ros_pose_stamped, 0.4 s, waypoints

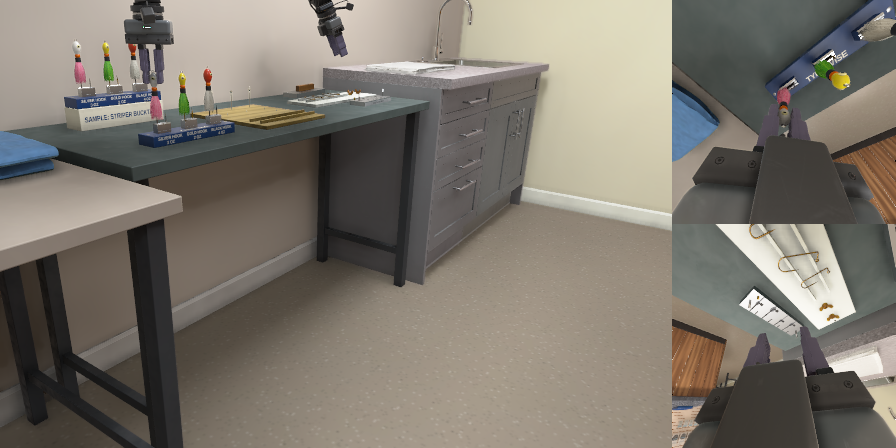R 260 -448 1002, -26 -31 -91, 77 -64 0, 45. L 321 458 971, -1 0 -100, -85 -53 0, 18. Base. Camera -564 1430 1099, 37 -86 -35, -91 -41 3
right_pose: {position: {x: 0.2602, y: -0.4478, z: 1.0021}, orientation: {x: 0.885, y: 0.415, z: -0.189, w: 0.088}}
right_gripper: {position: 0.0450}
left_pose: {position: {x: 0.3205, y: 0.4579, z: 0.9709}, orientation: {x: 0.874, y: -0.486, z: -0.003, w: 0.001}}
left_gripper: {position: 0.0179}
base: {forward: 0.0000, left: 0.0000, turn_left: 0.000}

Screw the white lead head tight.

right_pose: {position: {x: 0.2603, y: -0.4478, z: 1.0024}, orientation: {x: 0.885, y: 0.416, z: -0.189, w: 0.088}}
left_pose: {position: {x: 0.3221, y: 0.4572, z: 0.9712}, orientation: {x: 0.576, y: -0.817, z: -0.003, w: 0.001}}
left_gripper: {position: 0.0000}
base: {forward: -0.0004, left: 0.0001, turn_left: 0.000}
